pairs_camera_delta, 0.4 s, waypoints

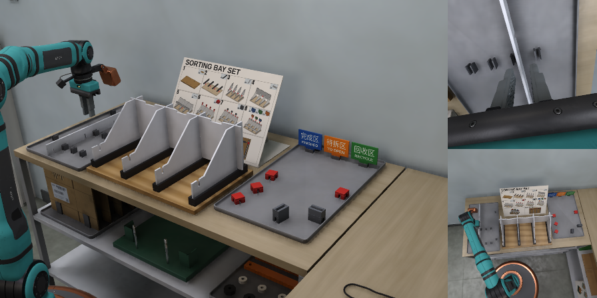R -491 -134 1991, 5 90 44, -79 -23 57, 23. Base. Camera 827, -5 -90 -44

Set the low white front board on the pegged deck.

position x=+9 y=+49 z=+18 rotation rx=+0.0 ry=+0.0 rz=+0.0 | base forward=+0 left=+0 turn_left=+0.0
